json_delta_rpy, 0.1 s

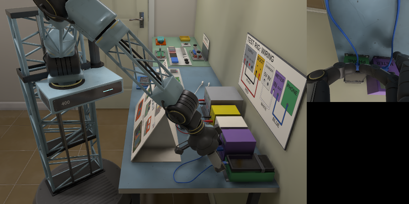R 760 264 54, 27 46 -85, -85 52 2, 5, tips 0 -16 159, 30 94 176, 0 12 161, -30 95 176. Base. Camera 1170 -339 683, -70 53 -49, 60 80 1

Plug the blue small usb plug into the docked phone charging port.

{"arm": {"rotation": {"roll": -0.4, "pitch": 0.2, "yaw": 0.0}, "grip": 0.00}}
